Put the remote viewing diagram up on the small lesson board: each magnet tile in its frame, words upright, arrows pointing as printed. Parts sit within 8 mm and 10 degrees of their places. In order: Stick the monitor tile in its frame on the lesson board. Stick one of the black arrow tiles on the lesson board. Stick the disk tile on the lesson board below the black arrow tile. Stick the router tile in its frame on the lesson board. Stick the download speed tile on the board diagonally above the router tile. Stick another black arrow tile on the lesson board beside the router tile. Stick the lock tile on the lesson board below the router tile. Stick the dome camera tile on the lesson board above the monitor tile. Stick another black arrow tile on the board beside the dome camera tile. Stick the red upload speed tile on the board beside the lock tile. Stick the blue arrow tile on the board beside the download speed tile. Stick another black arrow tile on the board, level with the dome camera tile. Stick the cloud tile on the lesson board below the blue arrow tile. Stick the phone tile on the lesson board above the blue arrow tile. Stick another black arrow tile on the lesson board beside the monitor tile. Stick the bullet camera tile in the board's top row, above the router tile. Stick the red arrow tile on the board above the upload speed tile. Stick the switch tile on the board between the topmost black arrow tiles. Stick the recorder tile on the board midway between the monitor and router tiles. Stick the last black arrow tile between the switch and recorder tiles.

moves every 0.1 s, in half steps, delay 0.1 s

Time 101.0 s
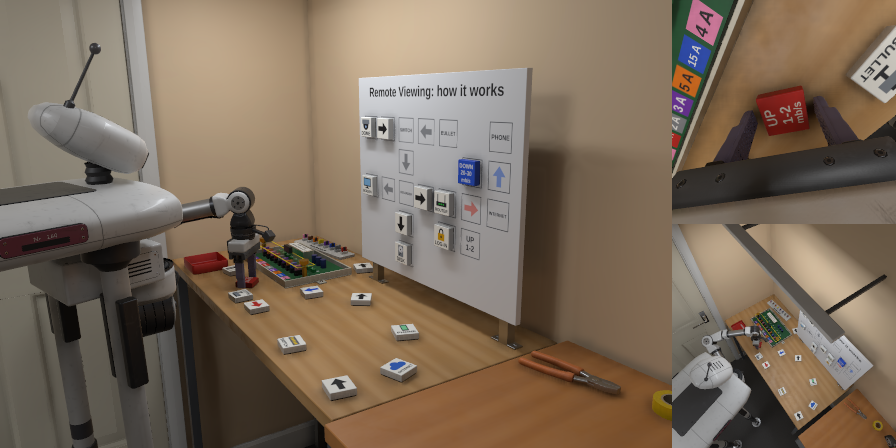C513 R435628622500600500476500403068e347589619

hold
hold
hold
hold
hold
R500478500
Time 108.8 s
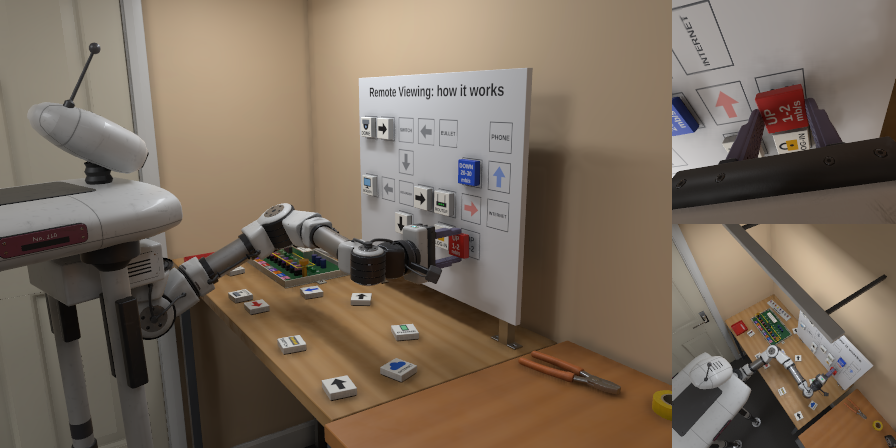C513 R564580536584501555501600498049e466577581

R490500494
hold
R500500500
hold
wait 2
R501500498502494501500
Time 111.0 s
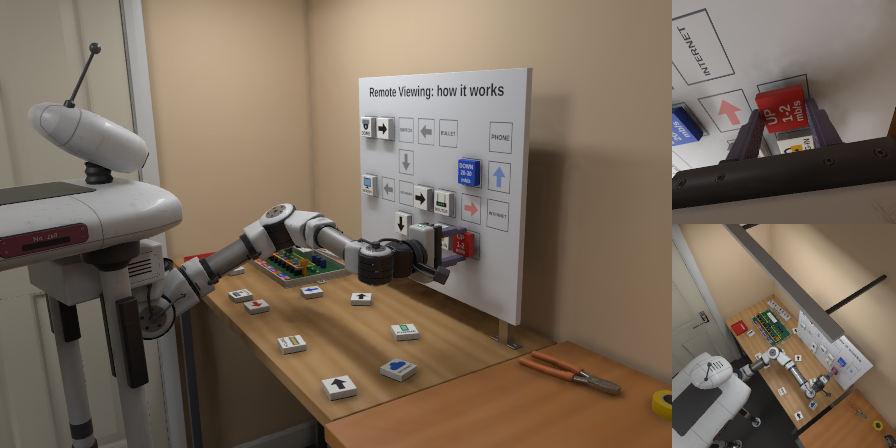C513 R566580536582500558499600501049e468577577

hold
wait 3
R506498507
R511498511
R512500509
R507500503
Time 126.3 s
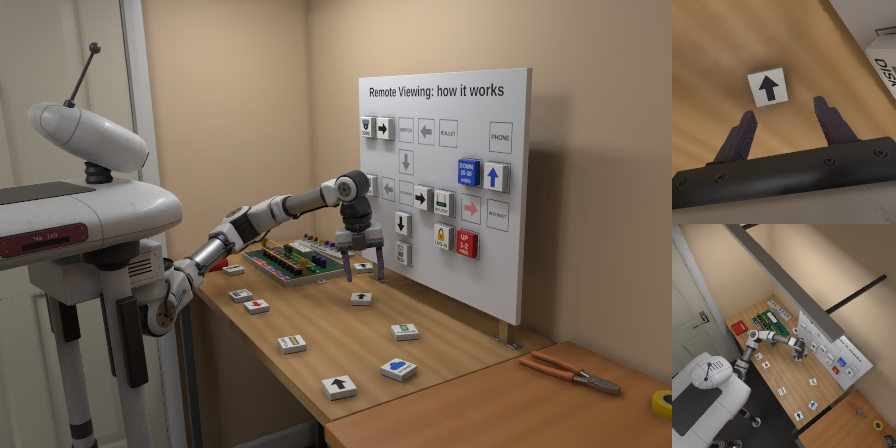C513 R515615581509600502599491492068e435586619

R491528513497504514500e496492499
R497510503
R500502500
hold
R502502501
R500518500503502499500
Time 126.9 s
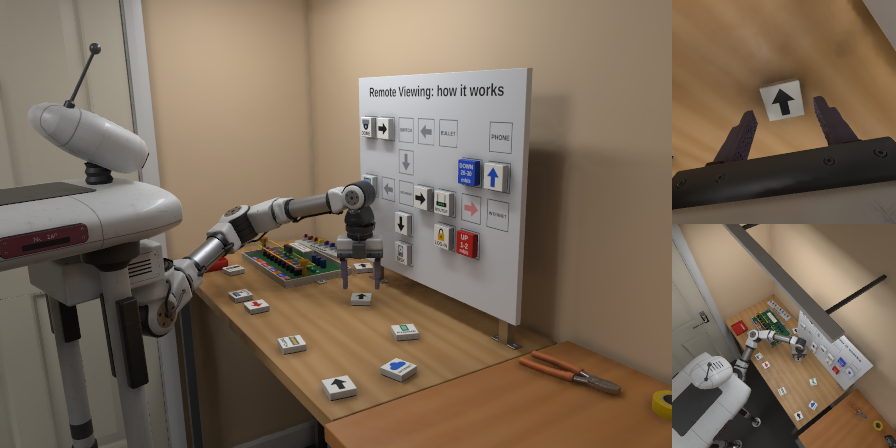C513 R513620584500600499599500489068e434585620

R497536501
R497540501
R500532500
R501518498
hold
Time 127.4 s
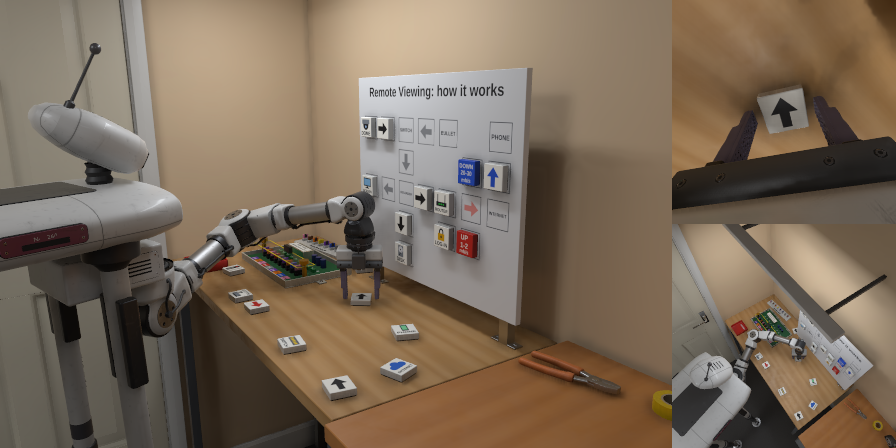C513 R513628584501600500599499488068e433588621

hold
R500500500500500500473
R500502500
hold
hold
hold
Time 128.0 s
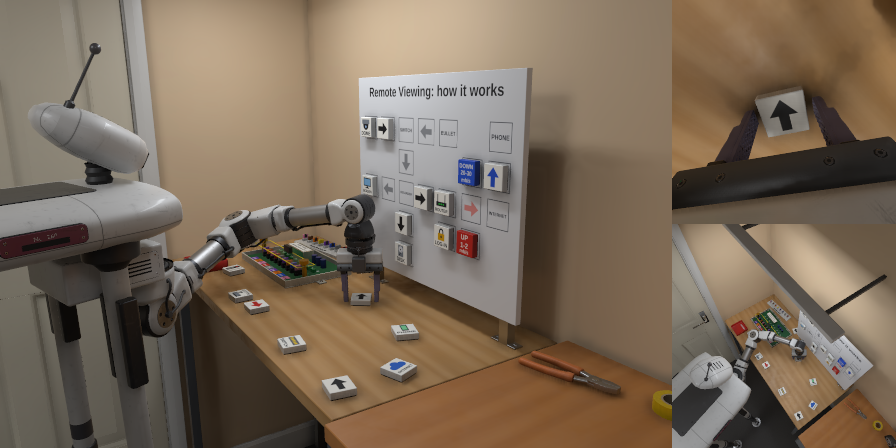C513 R513629584501600500599499488066e433589621

hold
hold
hold
R500484500503498493490
R501464498505494482500
R507440494506492472500
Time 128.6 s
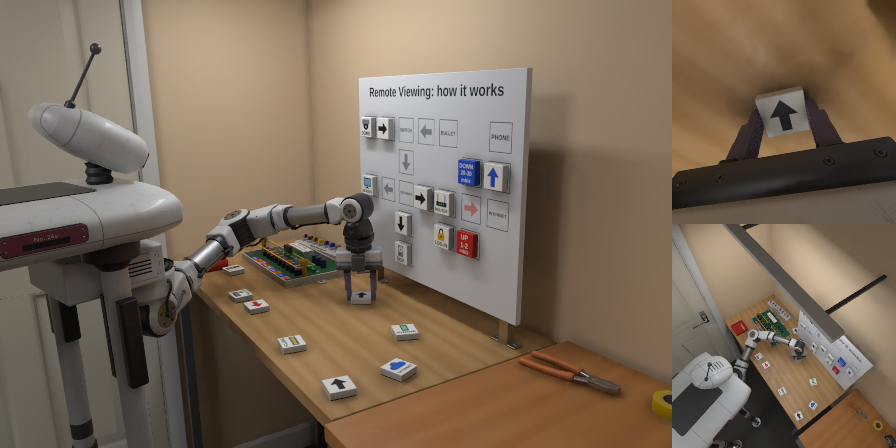C513 R513627584504600502599496489049e432588622

R515426489506490468500
R519420484507490466500e481466495
R522420481508490467500e486468492
R522420481509488465500e492476493
R522418481507488464500e502492494
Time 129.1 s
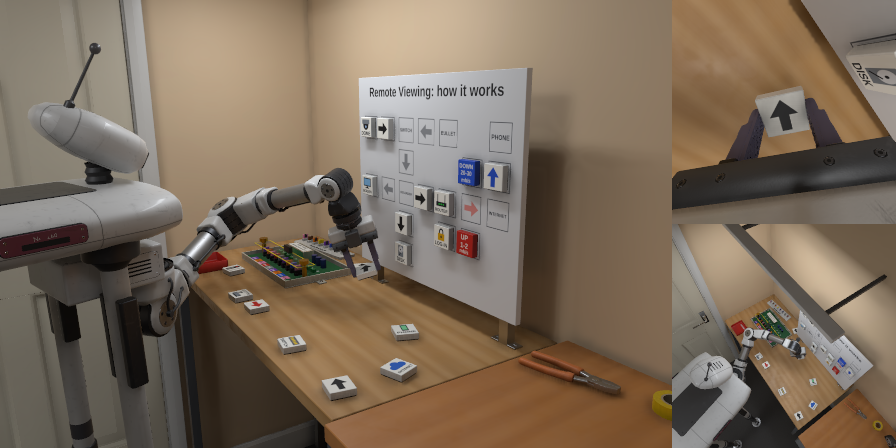C513 R518607580532594510595468497049e426580621

R522418483507490464500e502492494
R520418482507490466500e509492493
R521416480507490466500e514494491
R521418480507488464500e513488488
R522418483509488465500e520492486
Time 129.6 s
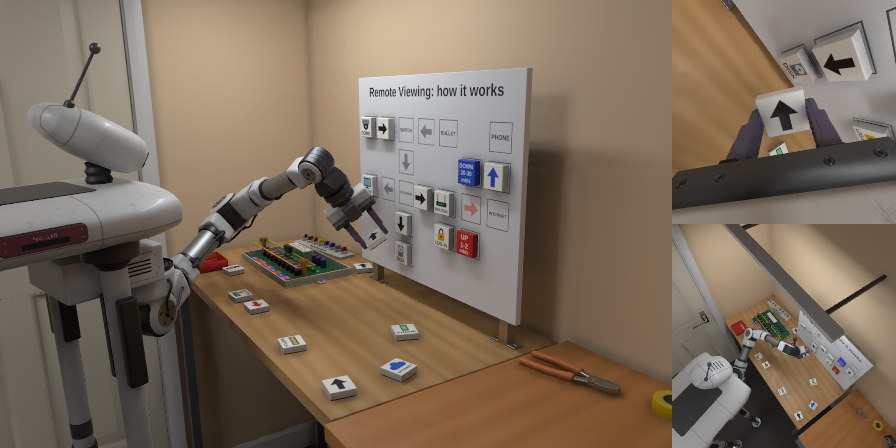C513 R523587576557580519582442502049e428577619

R520416482509490465500e521490485
R522418483507490466500e520488482
R522416483507490464500e527492480
R522414483507488464500e532496478
R522416483509488465500e537498476
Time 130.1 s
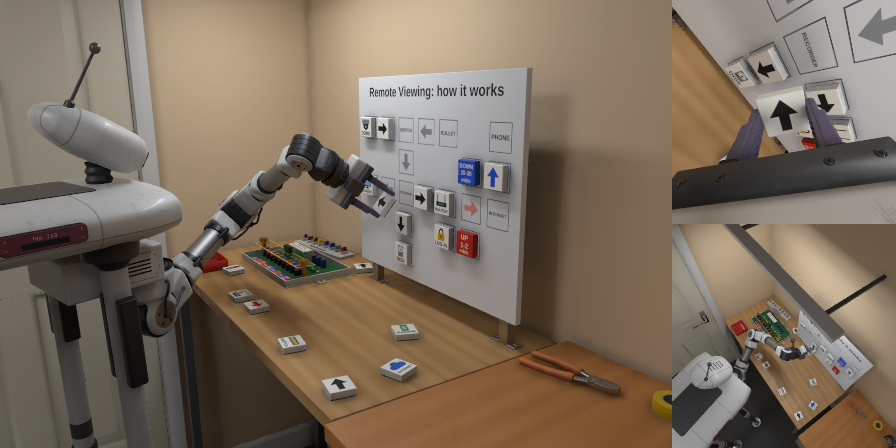C513 R529565571576557530559419505049e434574614

R522414483509488465500e536496473
R523414485507490464500e537498471
R525416486507490464500e535496471
R527416487507488464500e538498468
R528416487509488465500e533490465
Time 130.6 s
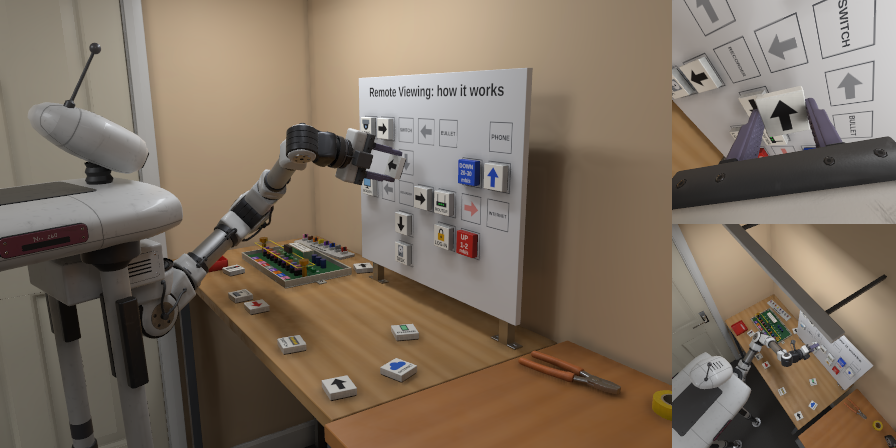C513 R535540566587525543527404503049e443573607

R533422493508490467500e520486469
R533438502507492471500e522498476
R533460508505494476500e528516483
R534482513503496486500e523518490
R530496516
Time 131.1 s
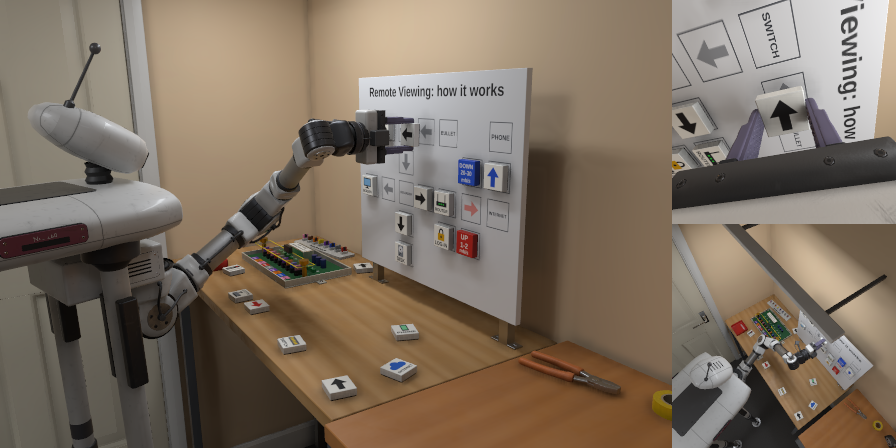C513 R544524566586501550502400498049e451573599

R517500511
R507502505
hold
R500500500
R500498500500500500510
R503494503500498500509
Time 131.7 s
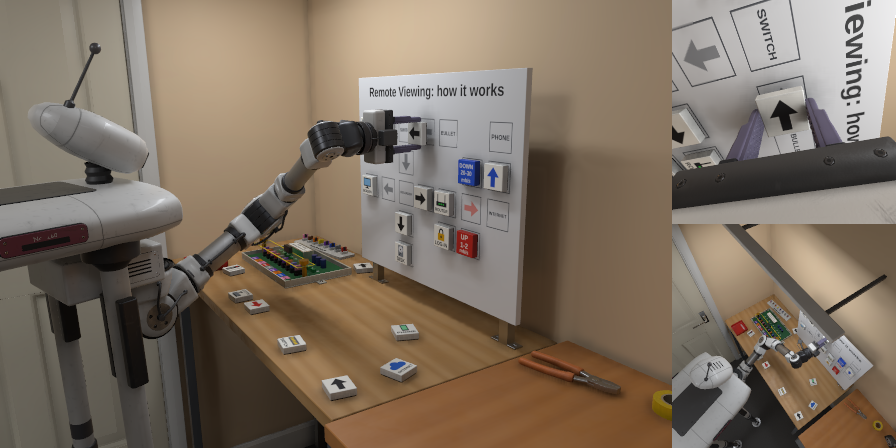C513 R547524568586500551501400498049e452574599

R506490507497498501500
R512492509
R513496509
R512500507
R507500503
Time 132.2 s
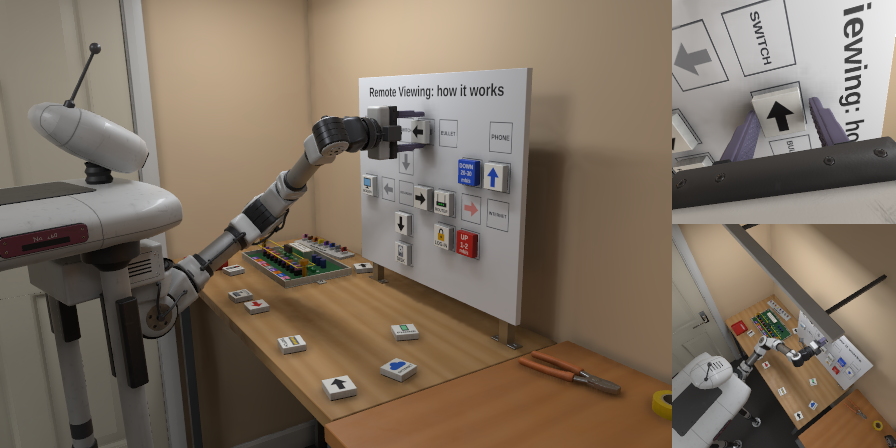C513 R549522570586501552501400499058e453574597

R506500502
R506500502
R504504501
R500506500
R500506500
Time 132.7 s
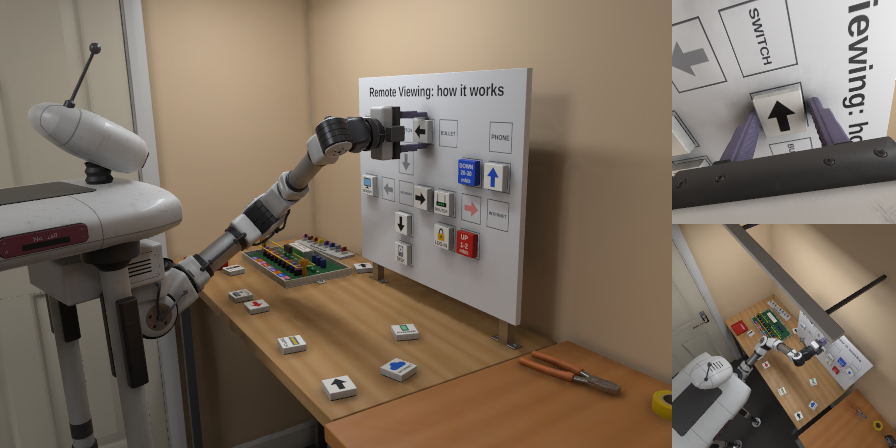C513 R551523570586501552501400499058e454574597

hold
hold
hold
R484500492501504509510
R467506479502510518500
R462524460503516525500
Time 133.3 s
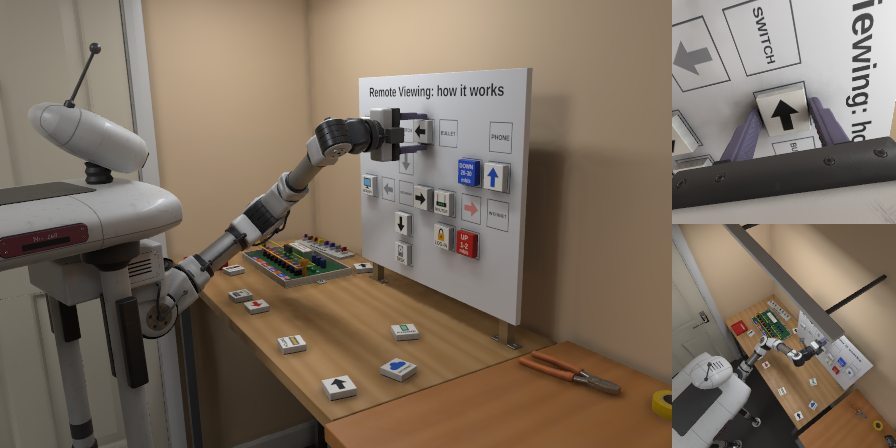C513 R550524570586502551504400499058e453574598

R468546443503518531500
R478562436503520536500
R483568433503520536500
R487572435502520535500
R488574436502520535500
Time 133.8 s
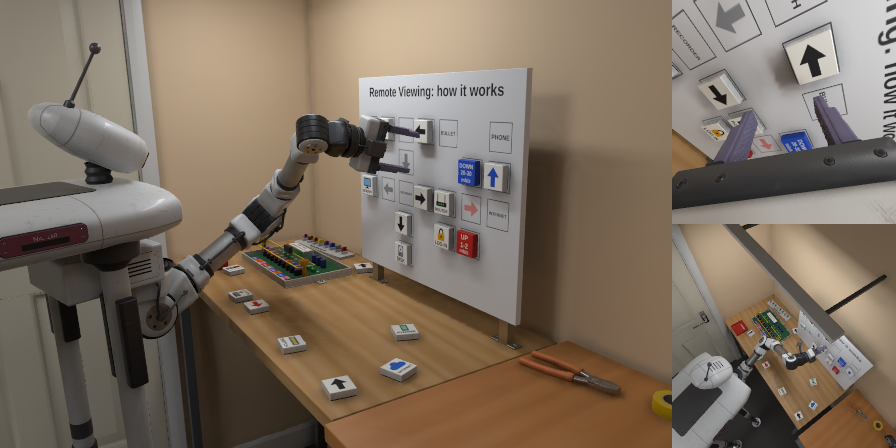C513 R542536556590525537530405493068e454574597

R488572436503520536500
R488572437504520534500
R488572437502520533500
R489572440502520535500
R489572440502522535500
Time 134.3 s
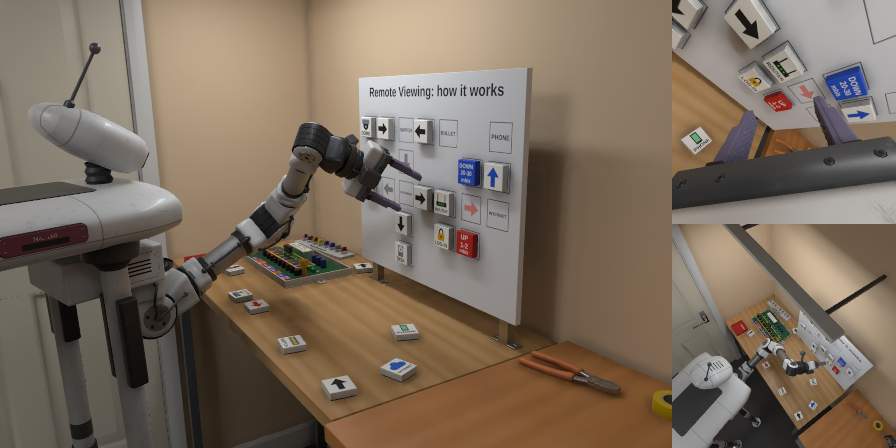C513 R539555539583552522555418483068e459577592

R489572440502520535500
R487572439504520534500
R487572439504520534500e516502474
R488574442502520535500e515502473
R487572444502520535500e520510469
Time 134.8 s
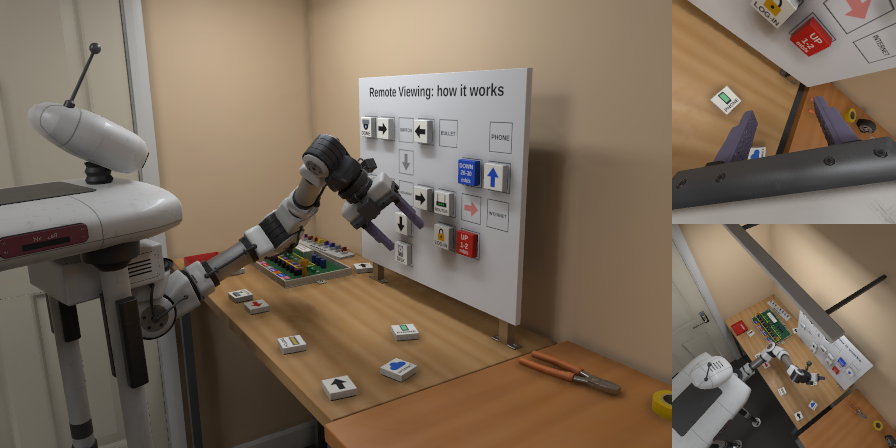C513 R535574522566575510573440468068e466580585

R488574442502522535500e519506469
R487572444502520533500e517502468
R487570446502520533500e517508466
R487572446502522535500e519506462
R486574447502520535500e522514459
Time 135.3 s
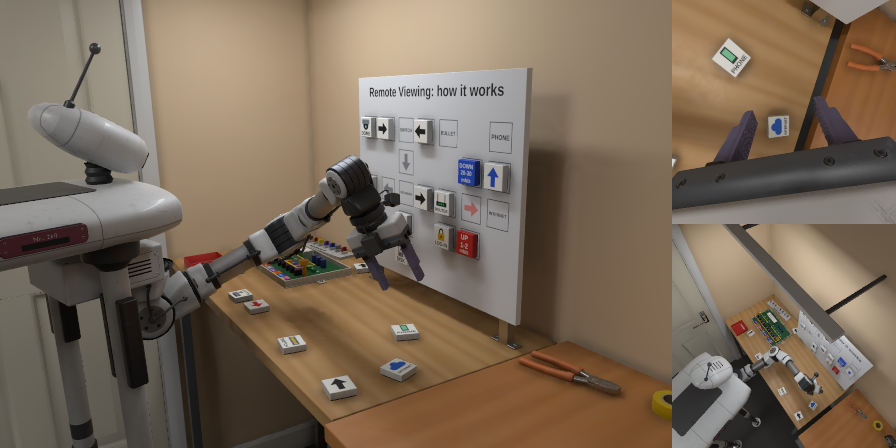C513 R532591509543590503581463455068e470582577

R487572450502520533500e525524456
R487576450504520534500e520516454
R489574455502520533500e517512455
R491562469502516529500e511510466
R492548482500514522500e509508478
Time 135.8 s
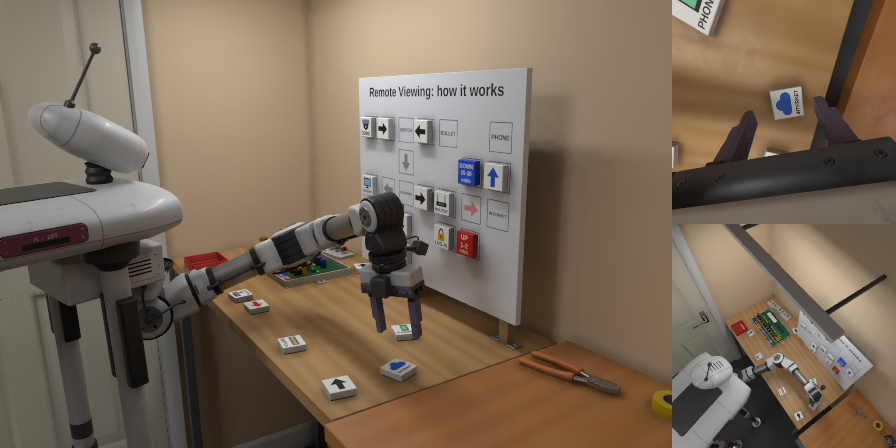C513 R528613494510599500577492437068e475586565

R495526492500508511500e502498490
R499508497e502498494
hold
hold
R501522498
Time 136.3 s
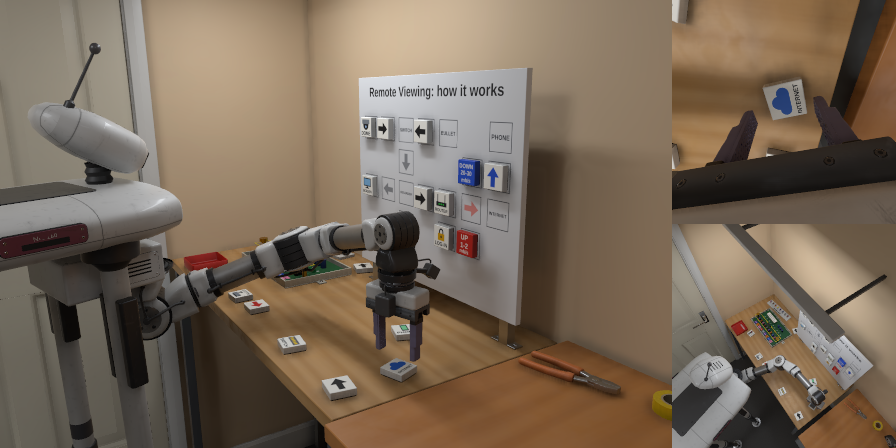C513 R527620492500600500574500432068e476586562

R502540494
R503544497
R503532499
R502518501
R500506500
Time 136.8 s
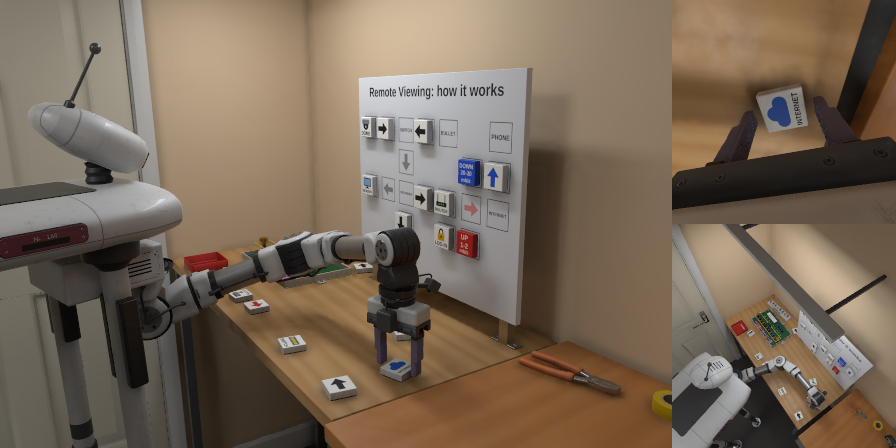C513 R528628491500600500574500432068e477590563

hold
R500500500500500500473
hold
R500502500
hold
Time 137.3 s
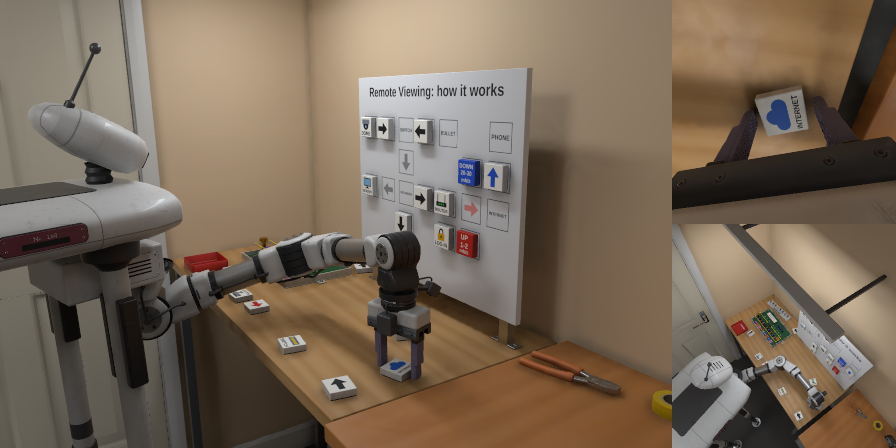C513 R528628491500600500574500433060e477590563

hold
hold
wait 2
R500486500502508494500
R501468503506516490500
R510450506510524485500
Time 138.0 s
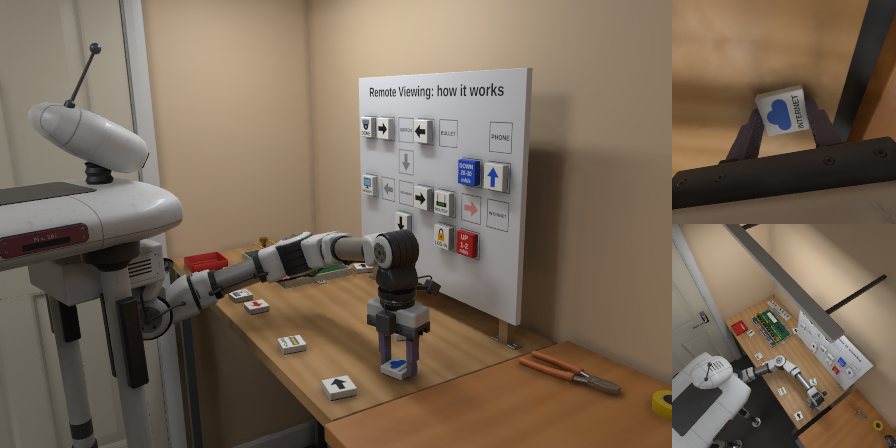C513 R528627491503600501571499430049e477590563

R519444512514528482500
R523448513516528480500
R523458513518528481500
R523464513518530481500
R523464513520530482500
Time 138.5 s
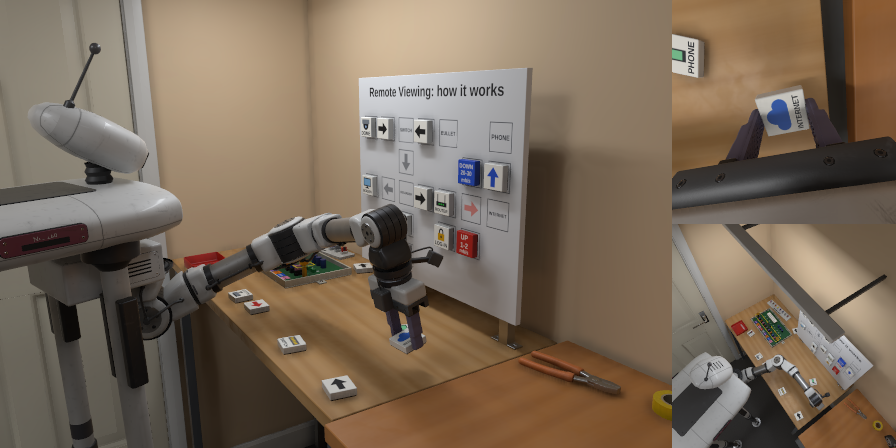C513 R532615494518598511554499416049e474581561

R523462513520528482500
R522464510522528483500
R521464512523526485500
R523464513523526485500
R523462513523526485500
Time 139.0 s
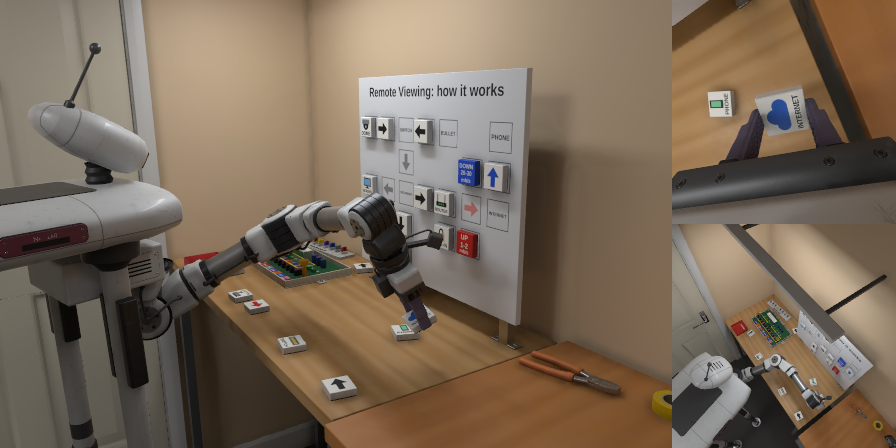C513 R539604498539589522528512405049e471574560

R522464515525526484500
R523464513527524487500e499498497
R523464513528524487500e503504497
R525464514528524487500e503502497
R523462513530522488500e500502500
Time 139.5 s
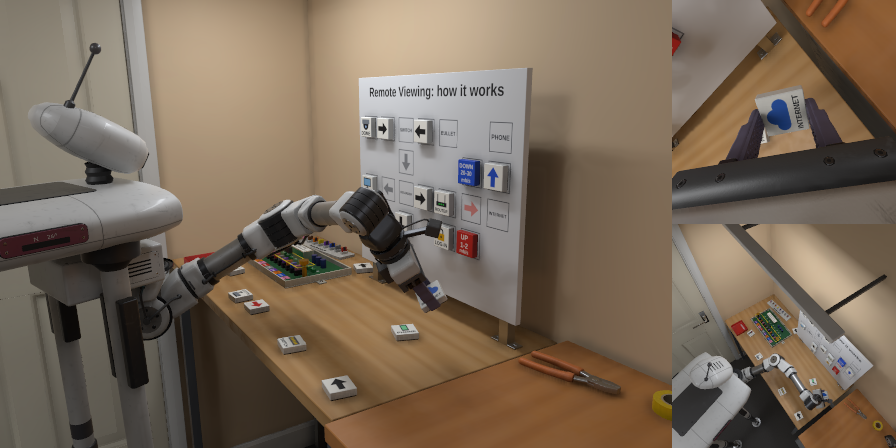C513 R545595501556577531508532406049e470571560

R523464513530520488500e498498499
R525464514530520488500e500500500
R524464516532520489500e501502503
R524464516533518491500e504508501
R525464514534516490500e504508501
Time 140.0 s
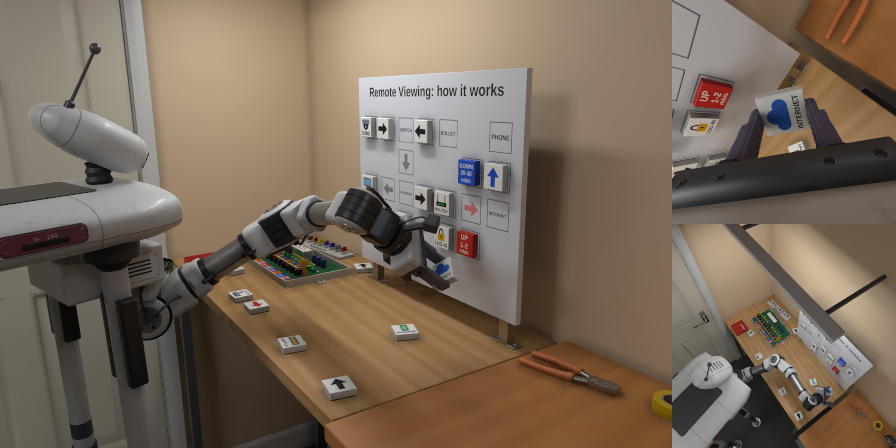C513 R551585505569561539496557418049e470571560

R525464514534516490500e506508502
R523464513534516490500e503506503
R525466514535514492500e499500504
R524466516535512492500e501504503
R526464516535510492500e500502504
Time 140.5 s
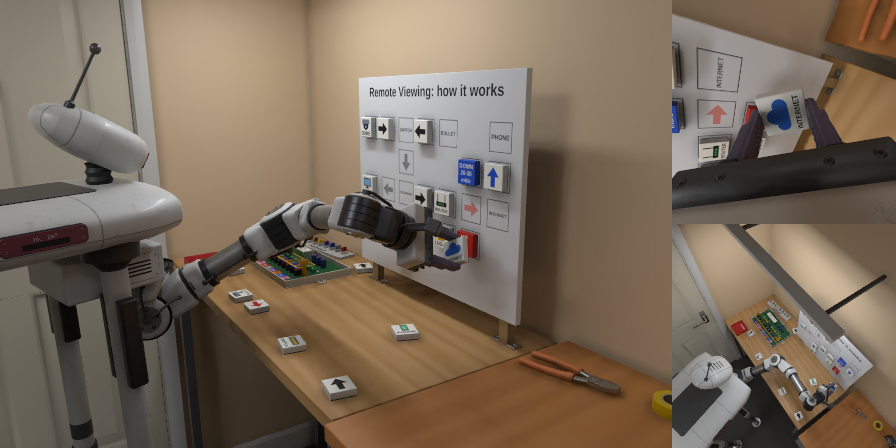C513 R557577508579543544491578439049e470573560

R526466516535510492500e496494505
R527466515538510491500e492486503
R527468515538508491500e499500504
R528470517537506493500e502506505
R530474518537504493500e500500504
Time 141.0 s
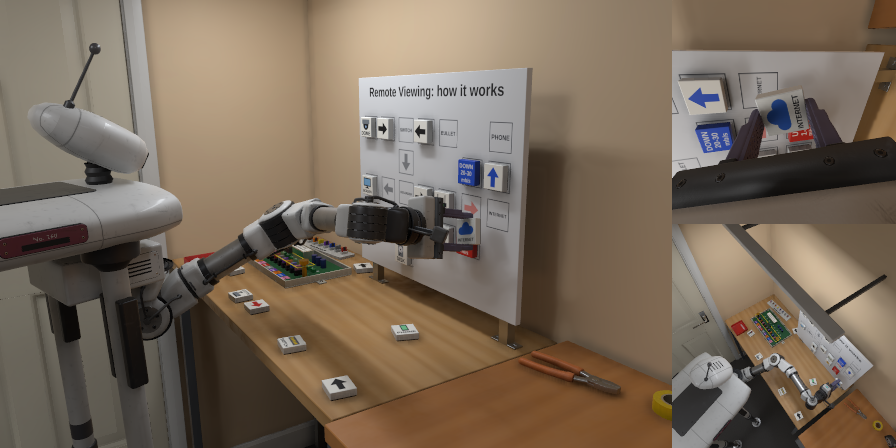C513 R565567513586520548494596472049e470572561

R528474517537504493500e494490504
R525482514532502495500e495492502
R521490512525502497500
R524494511514500497500
R527498515
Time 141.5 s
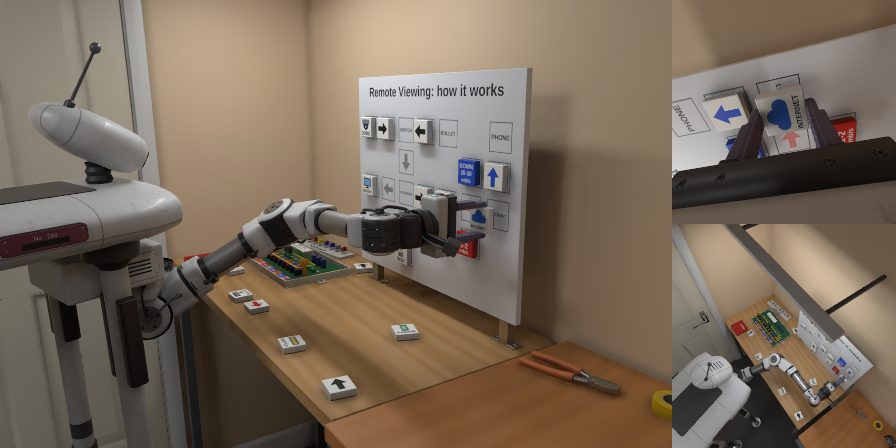C513 R571562516587503549498600499049e469571562

R519500512
hold
hold
hold
R504494501500500500510
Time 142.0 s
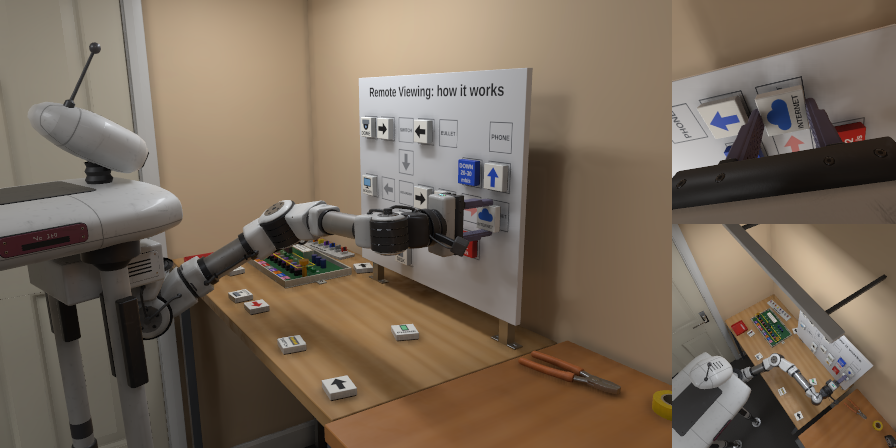C513 R575562519587501549499600501049e470572562

R509488505500500500509
R512490509
R515496510
R512500507
R507502503
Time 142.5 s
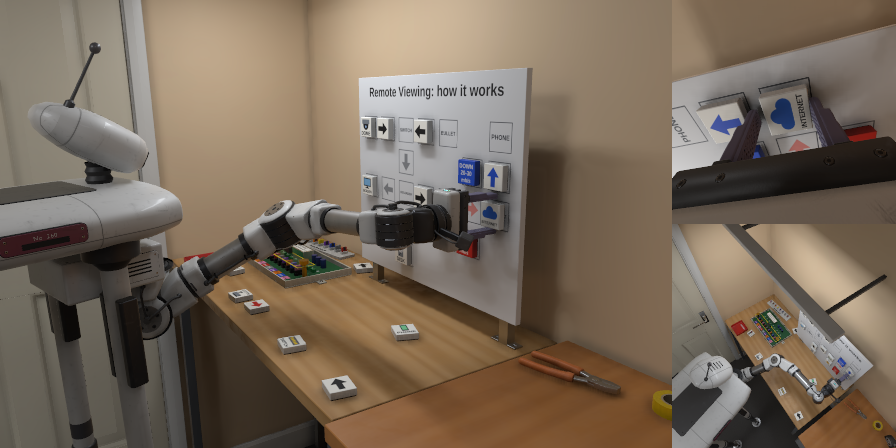C513 R578560520587501549498600501058e470572561

R506500502
R505502504
R503504503
R502508501
hold
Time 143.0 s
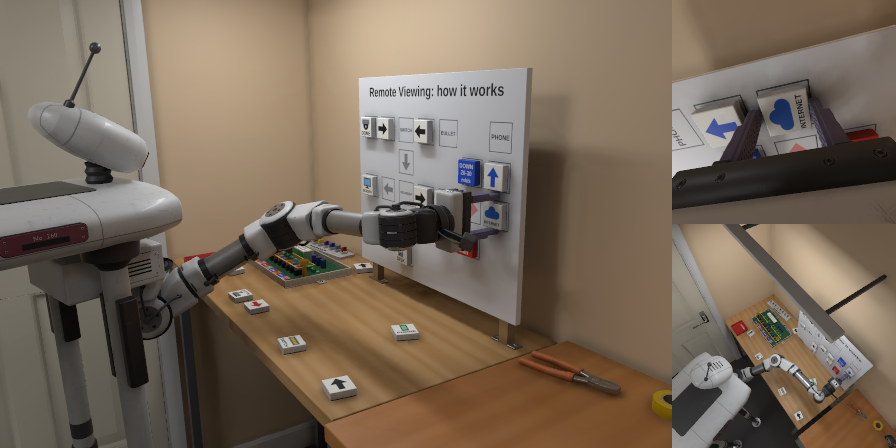C513 R579561521587501549499600501058e470572561

hold
hold
R486500492490500503510
R472502485480500507500
R456514487472500511500
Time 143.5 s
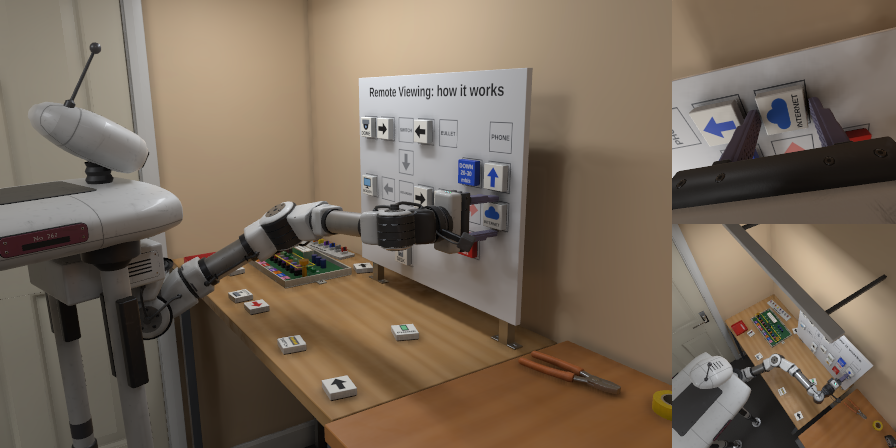C513 R578562520587503549498600498058e470572561

R449530493467500513500
R454540502463498512500
R462542509463494513500
R466544510463494513500
R467544513465494514500
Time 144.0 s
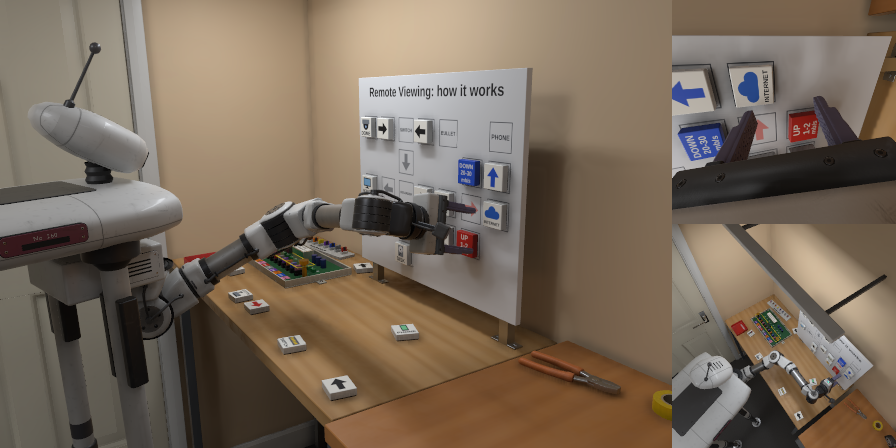C513 R566570520584529546487593466068e470573567

R467544513465492514500
R469544514465490514500
R469544514465488514500
R468544516466488515500
R469542514468486518500
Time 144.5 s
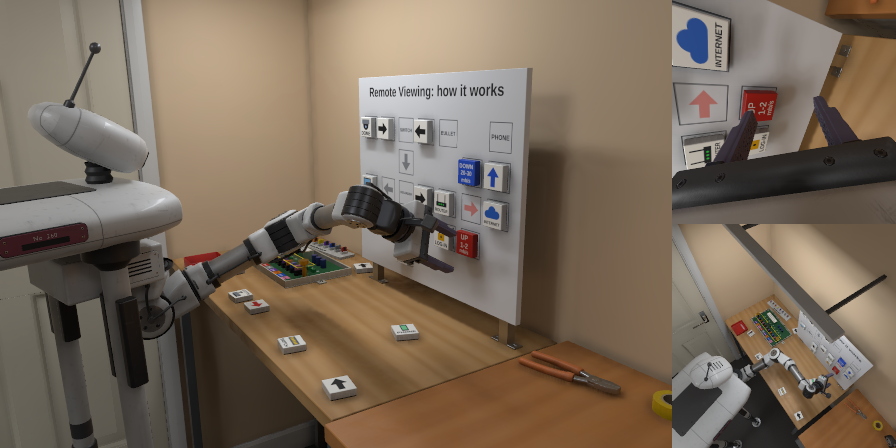C513 R557582523575553539480575436068e470579574

R471542514468486518500e506534517
R471544514468484518500e504532519
R471546514468484516500e494514526
R472544513470484516500e485492528
R471542514471482519500e485494527
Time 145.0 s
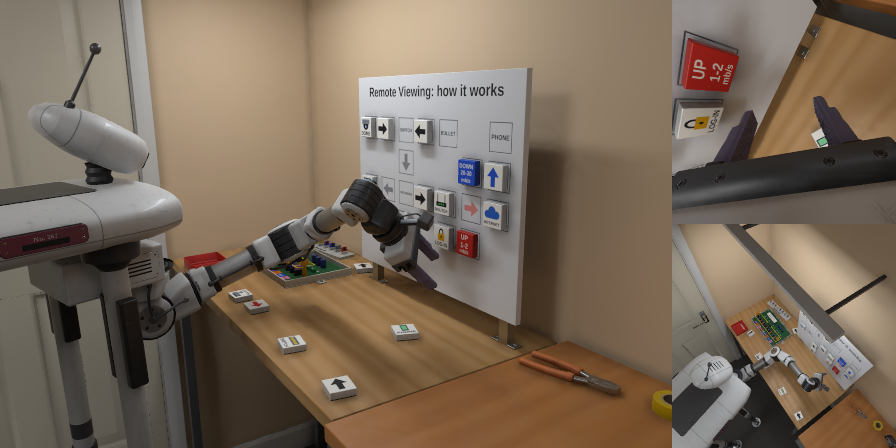C513 R549593527561573529481550415068e471586580

R471544514471480519500e486496525
R472544513471480519500e488502525
R472544513473480520500e486498525
R474544511474480522500e490504522
R474544511474478522500e492510521
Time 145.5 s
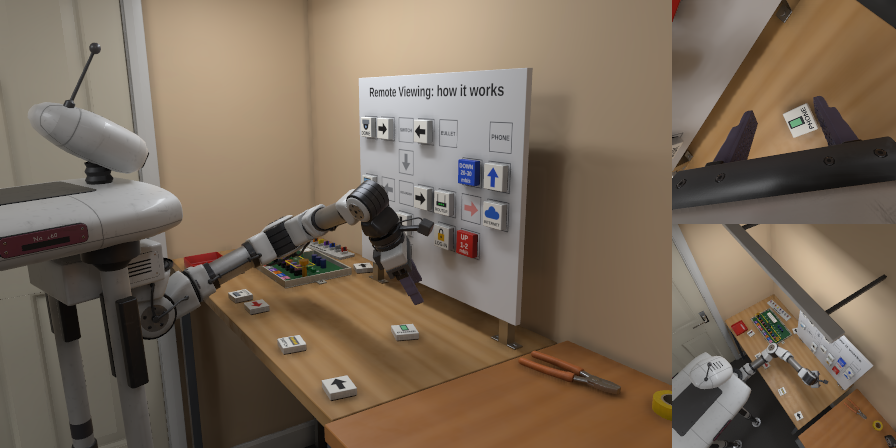C513 R542604530545587519490526404068e467585587

R475546510476478523500e490506520
R477546510479478522500e493512519
R480544507479478522500e494510515
R485540505481480521500e494502510
R490530503487484517500e499502504
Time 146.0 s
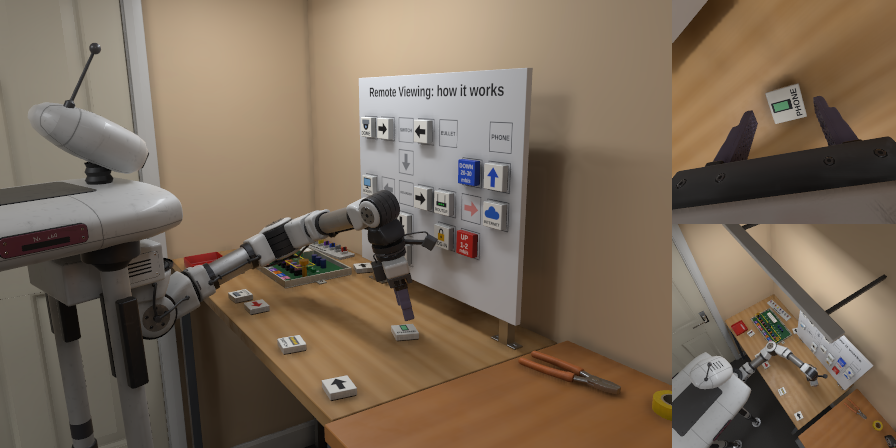C513 R535617533521598505509503400068e465588592

R496516500
hold
R500500500500500500500
hold
R500504500
R500522500
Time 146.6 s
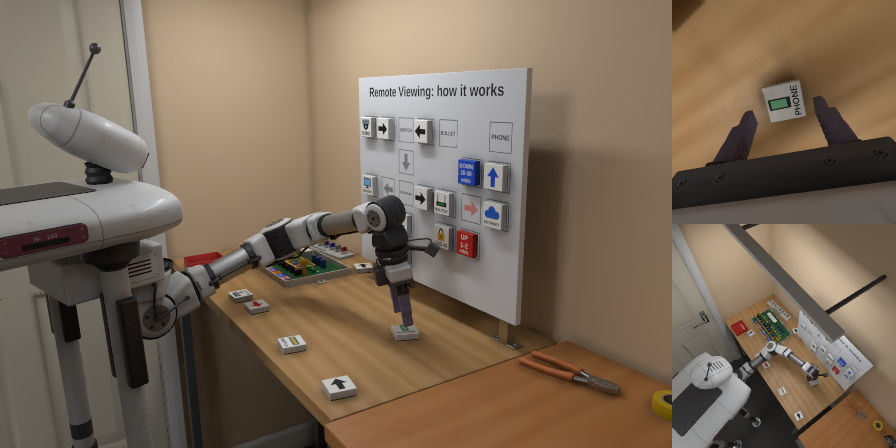C513 R534620533515599502514500401068e464588593

R501540503
R501544503
R500534500500500500473
R501520498
R500508500
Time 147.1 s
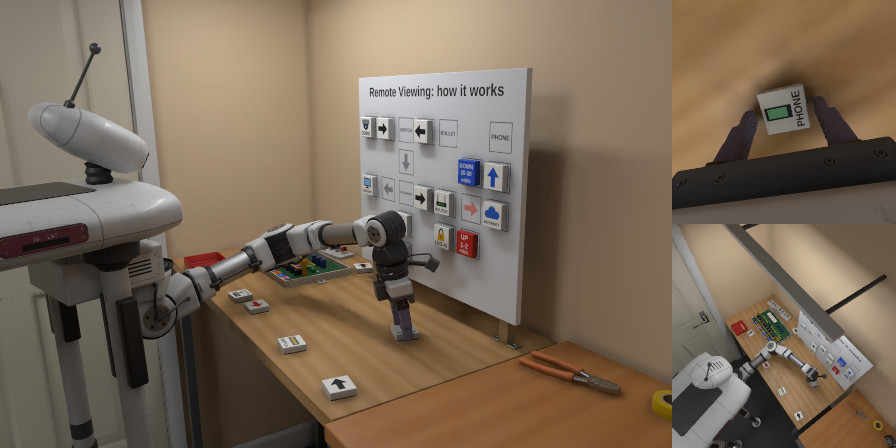C513 R535628533515599502514500401067e464592595

hold
hold
hold
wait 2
R500484500506506496500
R501466498516510493500
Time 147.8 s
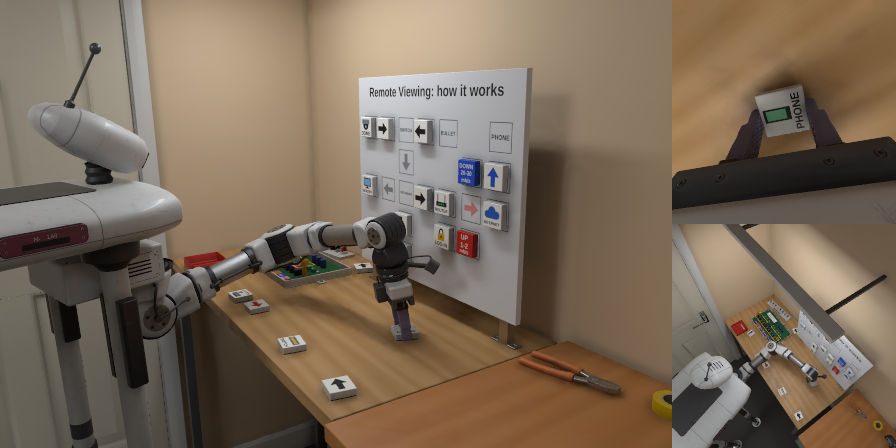C513 R535629533516599503514500401049e464593595

R507444494523514490500
R514430492528518487500
R518424492530520484500
R521422491530520484500
R521424491532520484500
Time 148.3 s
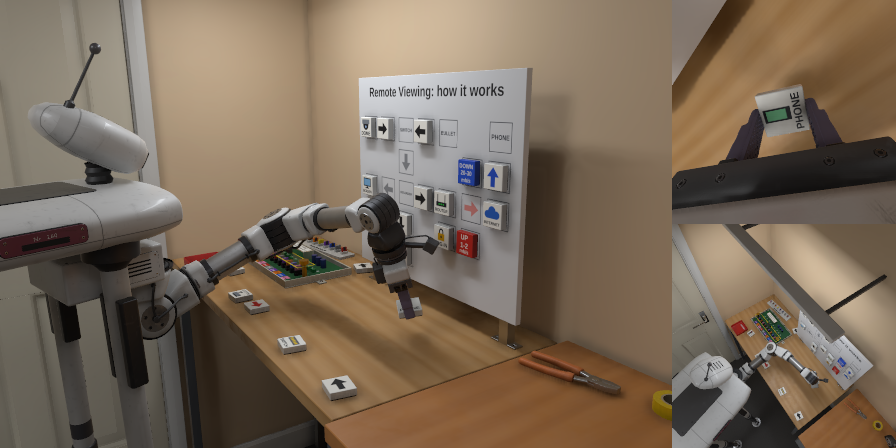C513 R538612532529593521500522402049e464581587

R521424489532520484500
R522422487529520486500
R522422487529518486500e496464460
R522424487530518484500e505482464
R523424485530520484500e507488466
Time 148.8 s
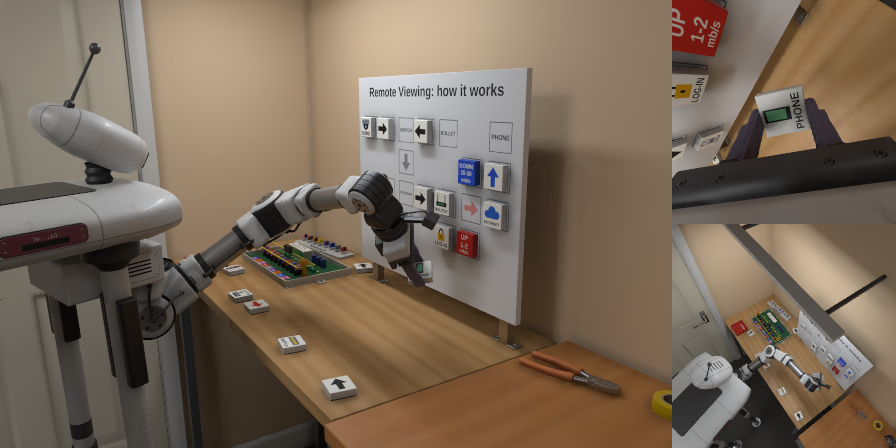C513 R543592529546580539488549414049e463568576

R525422484531520486500e507492466
R525420486532520484500e504488467
R525422484530520484500e504492472
R525422484530520484500e507500475
R525424484530520484500e511506476
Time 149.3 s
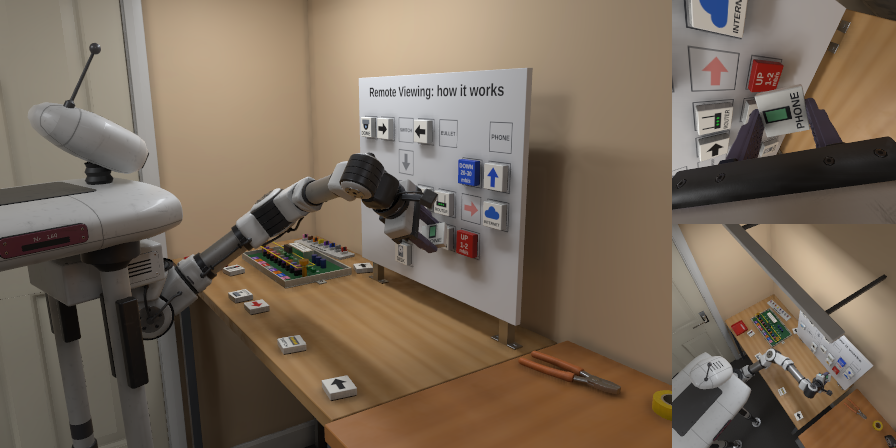C513 R549573525562562548483570431049e465566568

R525424484530520484500e510504478
R527422485532518484500e503498480
R527420485532518484500e503496480
R528422483530520484500e502498484
R530422484529520486500e502502488
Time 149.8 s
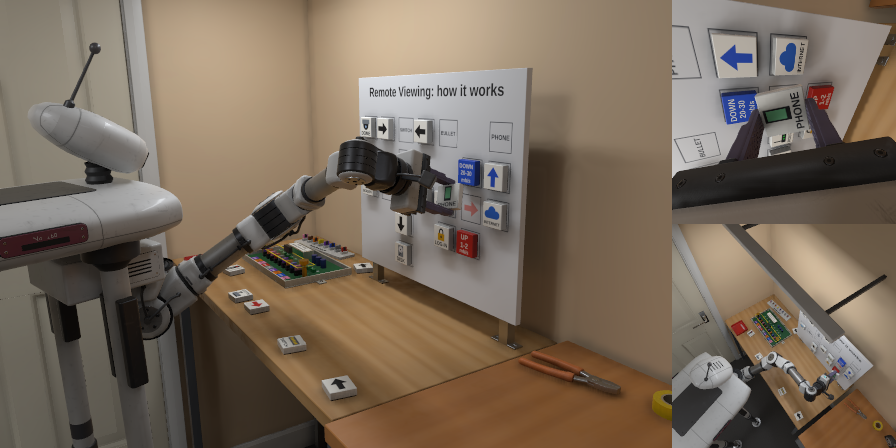C513 R557550520579536549484590459049e466566561

R532422484530520484500e500496489
R532424484530520484500e501498492
R535426488532520484500e503502493
R540430492529520486500e500500496
R539446498525518486500
